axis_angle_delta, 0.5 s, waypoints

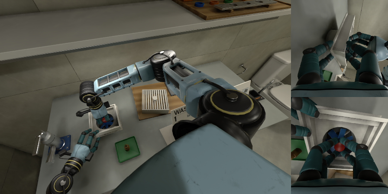R 471 -116 73, 0 1 -100, 95 -33 0, 1, tips 19 -9 131, 19 8 132, -19 9 131, -19 -7 132. L 438 -33 68, 53 -77 -34, 20 -28 94, 27, tips 19 22 130, 19 -21 130, -19 -21 130, -19 22 131. Base. Head -46 52. Camera 106 -54 644, 43 -45 -79, -72 -70 0

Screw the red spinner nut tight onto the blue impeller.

right rotation: -0.01 0.00 -1.00 43.7; gripper: 0.0; thumb: 0.0 1.1 -0.5; index: 0.0 -1.3 -0.7; middle: 0.0 -1.4 -0.6; ring: 0.0 1.3 -0.7
left position: -0.1 0.0 0.0; rotation: 0.84 0.39 -0.37 1.1; gripper: 1.2; thumb: 0.0 -2.9 -1.3; index: -0.1 4.6 -3.3; middle: -0.1 4.4 -3.0; ring: -0.1 -4.5 -3.2
base: 0.0 0.0 0.0
